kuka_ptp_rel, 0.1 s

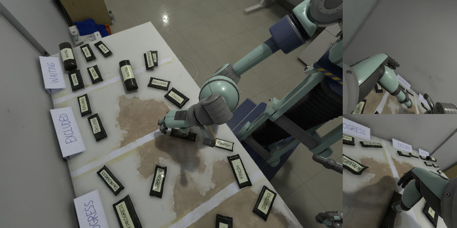R joints 31 21 -16 107 -7 -114 61, 564 -315 32, 3 3 -100, 56 -83 0, 55, tips 15 12 124, 24 82 126, 6 82 125, -10 40 66. L joints 10 13 -28 146 -1 -60 91, 460 21 230, 48 -86 -17, -87 -44 -20, 96, tips 15 12 123, 21 -106 124, 4 -106 125, -13 -107 122. Torso joints 276. Camera 691 -189 577, -28 -31 -91, -74 67 0

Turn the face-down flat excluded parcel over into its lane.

R: PTP_REL {A1 -0.24, A2 -0.08, A3 0.00, A4 -0.04, A5 -0.31, A6 -0.01, A7 0.38}
